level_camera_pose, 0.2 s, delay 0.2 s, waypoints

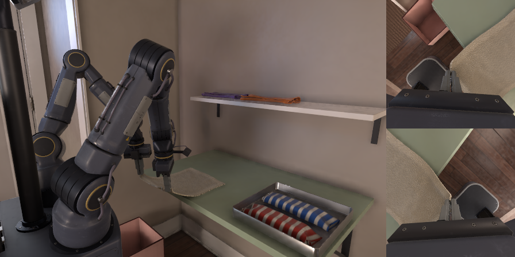R -97 419 852, 7 100 7, -7 7 -99, 4. L -234 419 1008, 7 100 6, 99 -7 -7, 2. Base. Camera 489, 0 22 98, 100 1 0
R476605463507600507493507401004 L442605502507600506599493493002 B500500500

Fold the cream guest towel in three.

R475605462507600506493507400001 L441605501507600506600493493001
